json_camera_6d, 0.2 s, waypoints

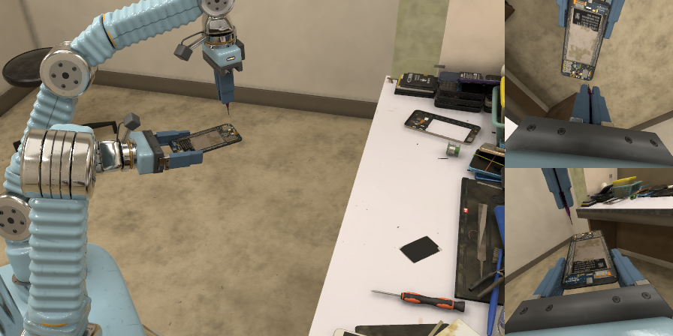R -133 -46 1168, 90 -13 41, 41 54 -73, 75. L -57 -156 1167, 6 78 62, -45 -53 72, 7. Camera 695, -6 -78 -62
{"right": {"position": [-0.133, -0.046, 1.168], "rotation": [0.128, -0.830, -0.543, 0.406, 0.543, -0.735], "gripper": 0.075}, "left": {"position": [-0.057, -0.156, 1.167], "rotation": [-0.892, 0.321, -0.318, -0.447, -0.530, 0.720], "gripper": 0.007}}

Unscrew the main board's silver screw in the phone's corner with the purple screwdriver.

{"right": {"position": [-0.134, -0.046, 1.168], "rotation": [0.126, -0.830, -0.544, 0.406, 0.543, -0.735], "gripper": 0.065}, "left": {"position": [-0.057, -0.152, 1.172], "rotation": [-0.934, -0.171, 0.315, 0.352, -0.596, 0.722], "gripper": 0.000}}
